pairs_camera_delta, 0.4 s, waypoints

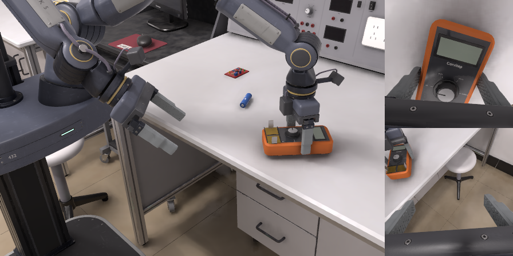R -35 3 829, 79 56 25, -11 53 -84, 110. L 256 24 1032, 8 85 52, 16 51 -85, 87. Camera 609, -7 -85 -52

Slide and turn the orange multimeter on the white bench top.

R: position x=-2 y=-1 z=+0 rotation rx=+0.0 ry=+0.0 rz=-0.1 | L: position x=-7 y=-34 z=-20 rotation rx=+0.9 ry=+8.4 rz=+5.7 grip=+23
